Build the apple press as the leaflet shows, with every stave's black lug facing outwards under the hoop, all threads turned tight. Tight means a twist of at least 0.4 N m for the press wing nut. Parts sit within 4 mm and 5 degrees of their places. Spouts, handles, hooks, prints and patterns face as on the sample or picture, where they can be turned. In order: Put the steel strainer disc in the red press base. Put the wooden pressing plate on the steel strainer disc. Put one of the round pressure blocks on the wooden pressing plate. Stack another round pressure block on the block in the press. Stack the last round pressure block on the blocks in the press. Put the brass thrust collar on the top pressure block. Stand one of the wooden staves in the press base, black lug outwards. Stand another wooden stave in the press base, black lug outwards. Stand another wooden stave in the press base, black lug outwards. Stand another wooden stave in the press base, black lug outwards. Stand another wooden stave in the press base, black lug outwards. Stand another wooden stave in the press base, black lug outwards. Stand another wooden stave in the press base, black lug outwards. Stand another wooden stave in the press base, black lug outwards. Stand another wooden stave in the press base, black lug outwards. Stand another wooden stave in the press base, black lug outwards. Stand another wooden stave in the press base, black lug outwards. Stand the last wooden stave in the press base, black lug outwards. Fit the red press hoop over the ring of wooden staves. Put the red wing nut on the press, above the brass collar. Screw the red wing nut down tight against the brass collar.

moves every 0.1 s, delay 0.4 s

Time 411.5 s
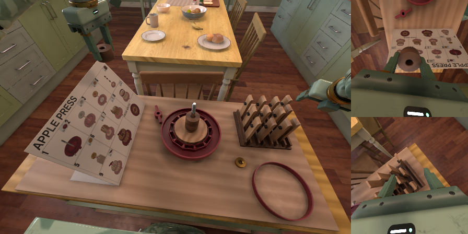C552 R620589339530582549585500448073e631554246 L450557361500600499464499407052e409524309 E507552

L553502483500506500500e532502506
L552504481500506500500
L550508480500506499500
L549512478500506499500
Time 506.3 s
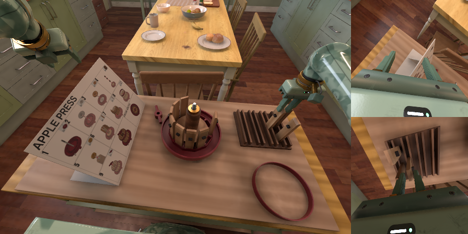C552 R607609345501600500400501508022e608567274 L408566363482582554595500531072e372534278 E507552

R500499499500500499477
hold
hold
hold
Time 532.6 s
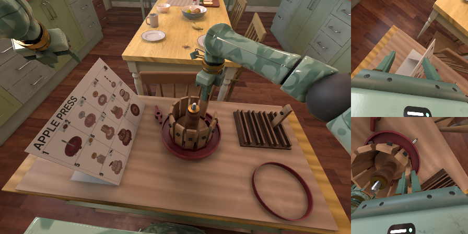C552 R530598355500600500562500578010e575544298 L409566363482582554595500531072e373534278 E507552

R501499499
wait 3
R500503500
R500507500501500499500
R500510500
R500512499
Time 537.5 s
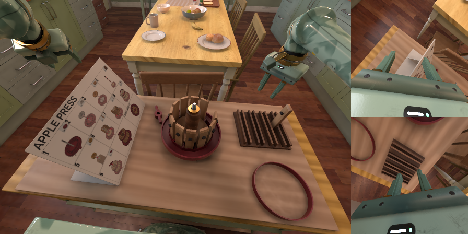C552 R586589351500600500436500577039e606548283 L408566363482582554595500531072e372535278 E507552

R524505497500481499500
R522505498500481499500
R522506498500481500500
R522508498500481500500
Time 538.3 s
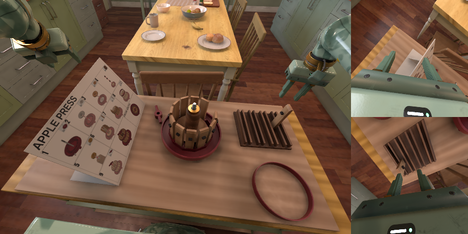C552 R607593349499600500405500530039e610552279 L408566363482582554595500531072e372534278 E507552

R504508500
R501503500
hold
hold
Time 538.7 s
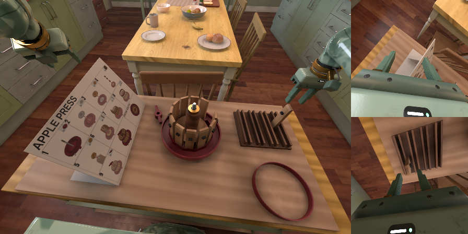C552 R615599348500600500400500507039e611555277 L408566363482582554595500531072e372534278 E507552

hold
R500505499
R500512499501500499500
R501520500
R501526499500500499500
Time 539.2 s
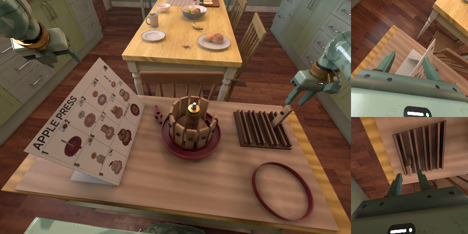C552 R616600349500600500400500507039e610556277 L408566363482582554595500531072e372534278 E507552

R500523499
R500516499
R500506500
hold
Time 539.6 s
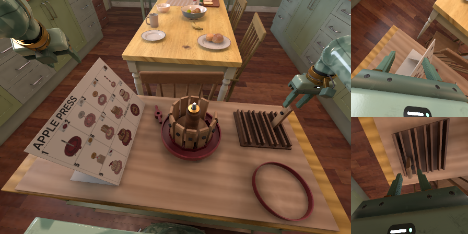C552 R616606349501600500400501507039e610559277 L408566363482582554595500531072e372534278 E507552

hold
R500500499500500499460
hold
R500499499500500500500
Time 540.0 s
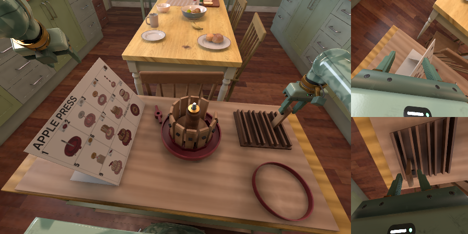C552 R616612348501600500400501507039e609561276 L408566363482582554595500531072e372534278 E507552

R501499500
R501498500
R500493500
R500484499
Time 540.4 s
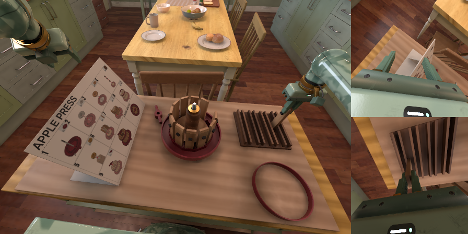C552 R616612348502600500400502507011e609561276 L408566363482582554595500531072e372534278 E507552

R500470499
R499458500500501500500
R494453500500506500500
R488455499500512500500
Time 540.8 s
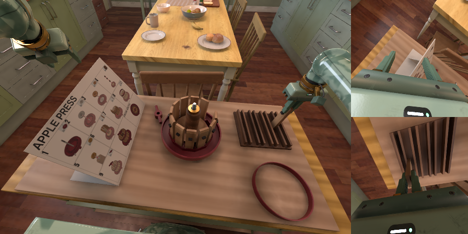C552 R616611348501600500400501507010e609561276 L408566363482582554595500531072e372534278 E507552

R485466498499517500500
R483475499499519500500
R482483499499519501500
R482486499500519501500
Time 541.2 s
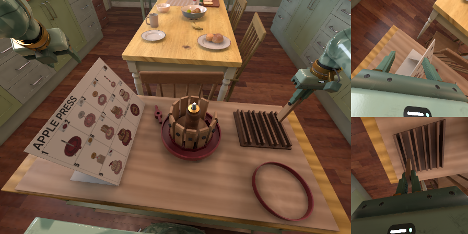C552 R614593348502600501401501513010e612552277 L408566363482582554595500531072e372534278 E507552

R483489499500520500500
R483491499500520500500
R482492499500520501500
R481493498500520501500
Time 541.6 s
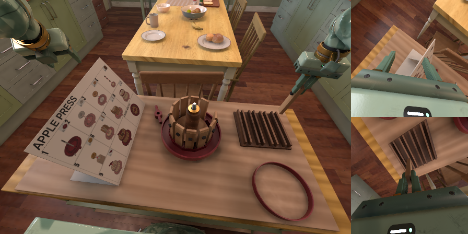C552 R608584348502600500407502536010e612548279 L408566363482582554595500531072e372534278 E507552

R480494498500519500500
R480495499500519500500
R479496499500520500500
R478497499499520501500
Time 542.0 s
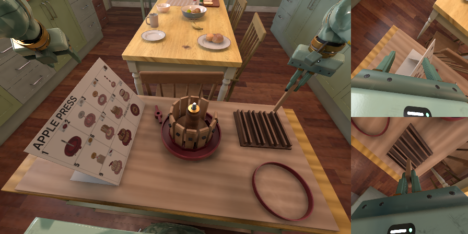C552 R599580348501600500424501565010e612544280 L408566363482582554595500531072e372534278 E507552

R477498498499519501500
R477499498500519500500
R477499499500520500500
R477500499500520500500
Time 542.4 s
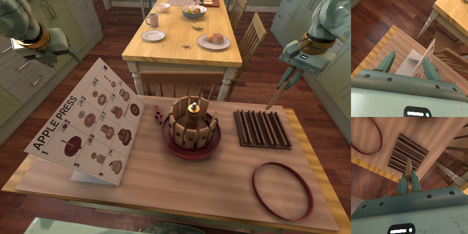C552 R591578348501600500446501584010e610541281 L408566363482582554595500531072e372534278 E507552

R477501499500520500500
R477502498500520500500
R477502498500519500500
R477502499500519500500
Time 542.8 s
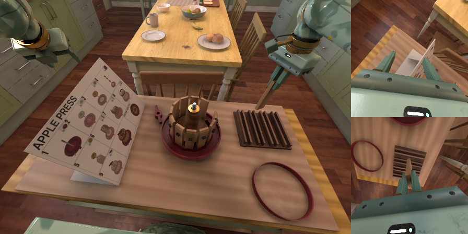C552 R582578347501600499469501595010e609539283 L408566363482582554595500531072e372534278 E507552

R477503499500519500500
R477504498500519501500
R478505498500520501500
R478505499500520500500
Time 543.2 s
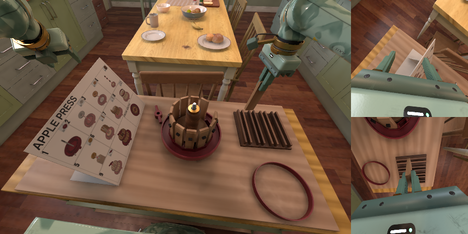C552 R571579347501600499501501600010e605536286 L408566363482582554595500531072e372534278 E507552

R479506499500519500500
R479506498500519500500
R480506498500519500500
R481507499500519500500
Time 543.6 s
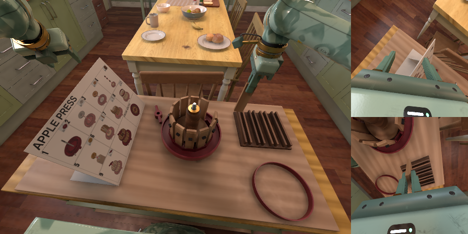C552 R561582347500600499530501595010e601535288 L408566363482582554595500531072e372534278 E507552

R482507499500520500500
R483507499500520500500
R484508499500519500500
R484509499500519500500
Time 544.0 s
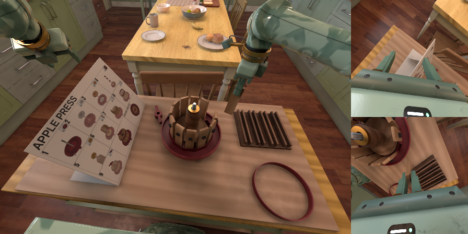C552 R552585346500600499556500583010e597535291 L408566363482582554595500531072e372534278 E507552

R483511498500519500500
R483512499500519500500
R485515499500516500500
R488516499501513501500
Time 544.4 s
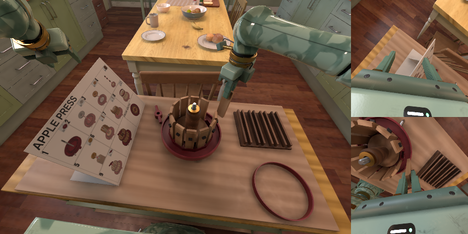C552 R545588346500600499578500563010e592534293 L408566363482582554595500531072e372534278 E507552

R493512499501508501500
R497507499500503500500
hold
hold
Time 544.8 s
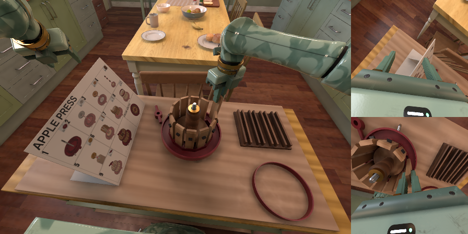C552 R538595346500600499591500541010e588536295 L409566363482582554595500531072e373534278 E507552

hold
R500503499501500499500
R499508498
R499511498501499499500
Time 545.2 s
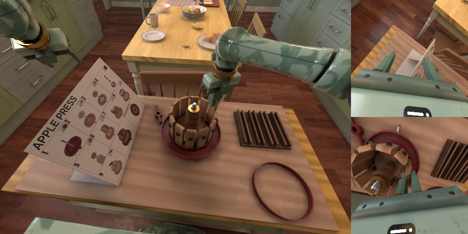C552 R537597346500600500593500536010e588537295 L409566363482582554595500531072e373534278 E507552

R499511499
R500512499
R500512500
R500511500
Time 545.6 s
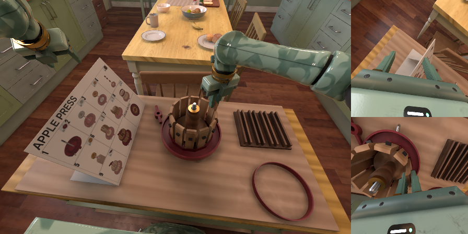C552 R537600345501600500593499536010e588538295 L408566363482582554595500531072e373534278 E507552

R500509499
R500505499
R500501499
hold
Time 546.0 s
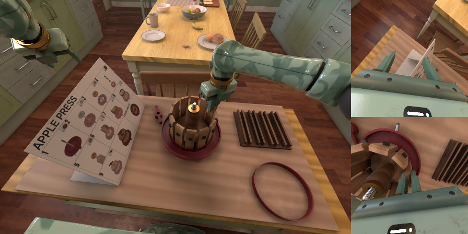C552 R536606346502600501593498537010e587542295 L408566363482582554595500531072e372534278 E507552

hold
R500500499500500500519
hold
hold
hold
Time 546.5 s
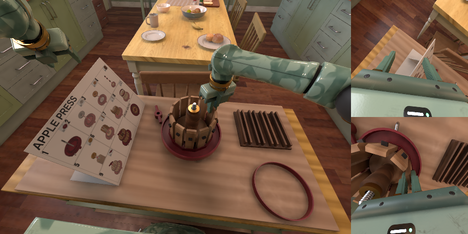C552 R536607346502600501593498537010e587543295 L408566363482582554595500531072e373534278 E507552

R500496500
R500490500
R501480499
R501468498
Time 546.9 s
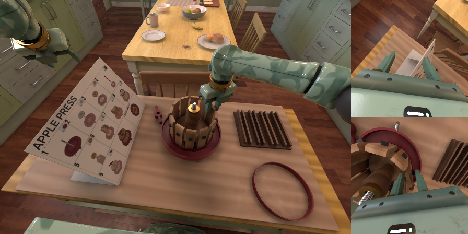C552 R536607345502600501593498537029e587543295 L408566363482582554595500531072e373534278 E507552

R504464493500503500500
R511469483499508500500
R519483473499512500500
R525497464499516500500
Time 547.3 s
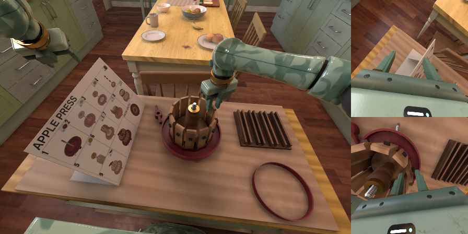C552 R537601345502600501593498537029e587540295 L408566363482582554595500531072e373534278 E507552

R528509458499517501500
R529517456499516501500
R529523457499515500500
R528526458499514500500
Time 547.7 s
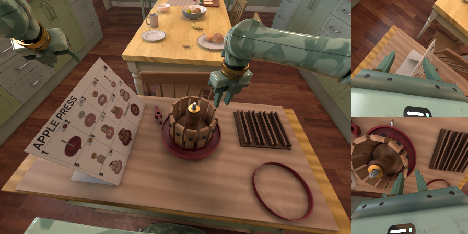C552 R543591335502600501598498522029e599531290 L408566363482582554595500531072e373534278 E507552

R527528459499514500500
R526531460499514500500
R525532462500513500500
R524533464500513501500
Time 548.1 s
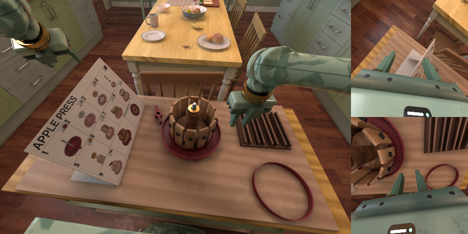C552 R554598319501600501600499502029e611532281 L408566363482582554595500531072e372534278 E507552

R522535466499514501500
R521538468499514500500
R517536475500511500500
R511531483500507500500
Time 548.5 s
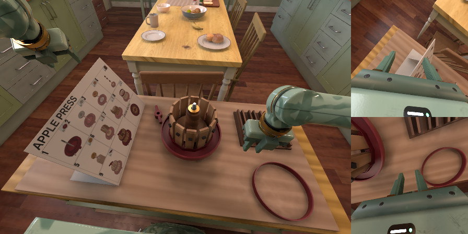C552 R565612303501600501598499482029e623538268 L408566363482582554595500531072e372534278 E507552

R506521491500504500500
R502511496
R500504499
hold
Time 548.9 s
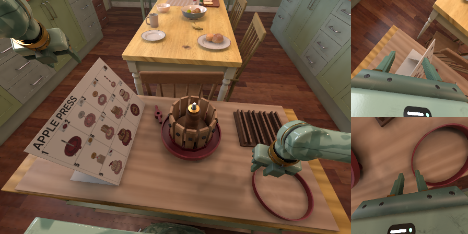C552 R573629290500600500593500464029e629547255 L408565363482582554595500531072e372534278 E507552

R500500500
hold
hold
hold
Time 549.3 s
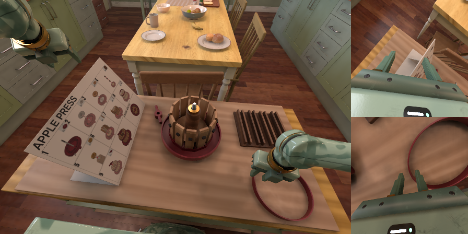C552 R573632289500600500593500462029e629548254 L408566363482582554595500531072e372534278 E507552

R500503500
R500508500
R501516501
R501520502501500499500
R501518501
R500511500
R500505500
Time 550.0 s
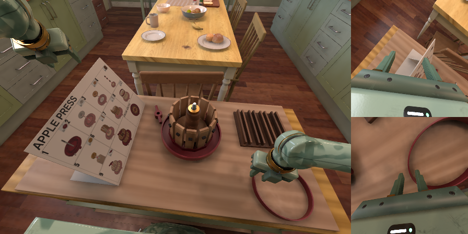C552 R573633289500600500593500462029e629549254 L408566363482582554595500531072e372534278 E507552

hold
hold
R500500499500499500471
hold
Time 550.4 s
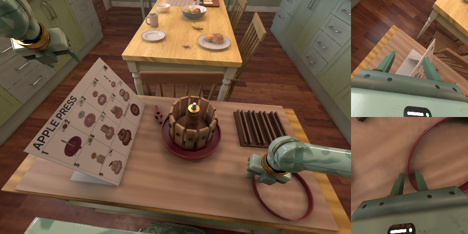C552 R574641290501600500593500462029e628553256 L408566363482582554595500531072e372534278 E507552

R500500500500500500500
hold
R500499500
hold
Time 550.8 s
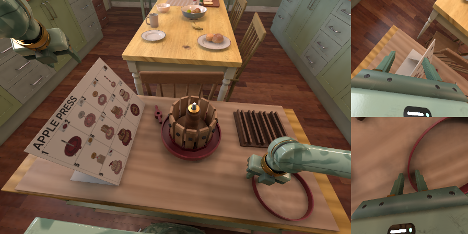C552 R574641290501600500593500463029e627553256 L408566363482582554595500531072e372534278 E507552

R500498499
R500493499
R500485500
R497472502
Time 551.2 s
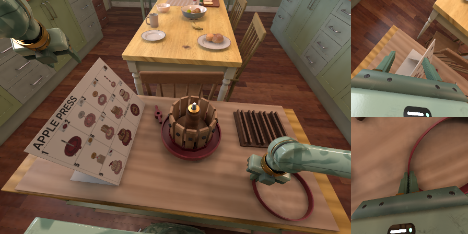C552 R574641290501600500593500463003e627553256 L408566363482582554595500531072e372534278 E507552

R493460505500499500500
R486453509500498500500
R480452513500498500500
R473453517500497501500
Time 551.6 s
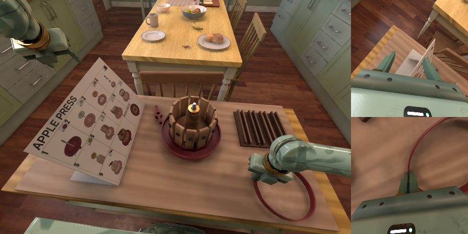C552 R573635290500600501593500463003e629550255 L408565363482582554595500531072e372534278 E507552

R469456519500496502500
R467460521500496502500
R465462522501496501500
R462464523501496501500
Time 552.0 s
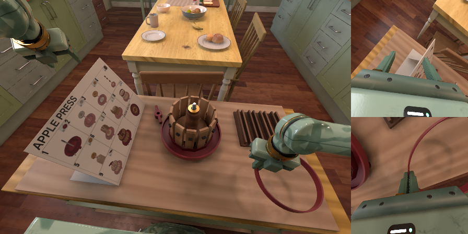C552 R565615296498600501594502465003e627542261 L408566363482582554595500531072e372534278 E507552

R460467524501497502500
R460470524501497502500
R459471525501496502500
R459474526500496502500
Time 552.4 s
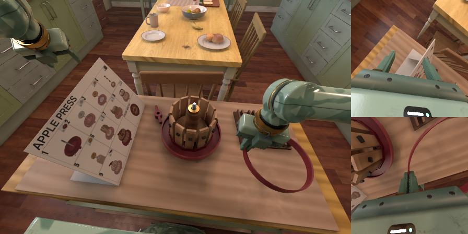C552 R550599305496600502595505471003e618534274 L408566363482582554595500531072e372534278 E507552

R458476526501496502500
R457478526501497501500
R456480527501497501500
R455484528501496502500
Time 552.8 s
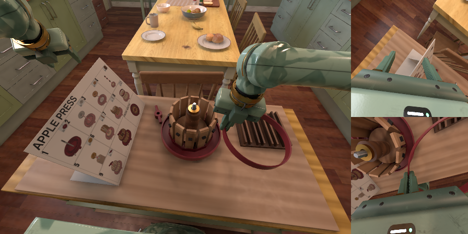C552 R535589315492600502596508475003e607529284 L408566363482582554595500531072e372534278 E507552

R454489529501495503500
R455496529501495503500
R457504527501496502500
R468514521501497501500
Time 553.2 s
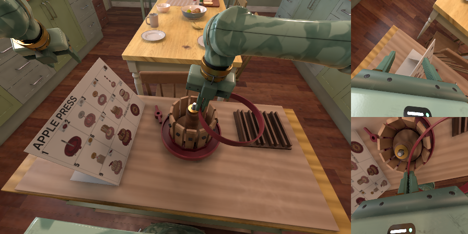C552 R517580326489599502597511480003e590524294 L408566363482582554595500531072e373534278 E507552

R481520513502499501500
R493516506
R499509502
R501503500500500499500
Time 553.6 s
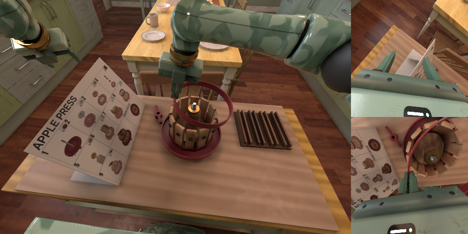C552 R498580338485599501598515487003e570526300 L409566363482582554595500531072e373534278 E507552

hold
hold
R501499499500500498500
hold
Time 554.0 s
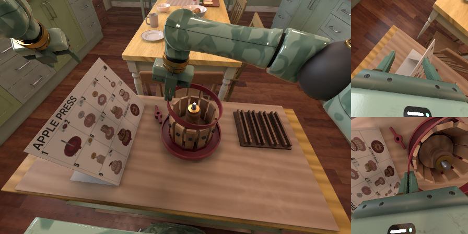C552 R494586341484599502598516488003e564531301 L408566363482582554595500531072e373534278 E507552

hold
R502503501
R502508502
R501511501
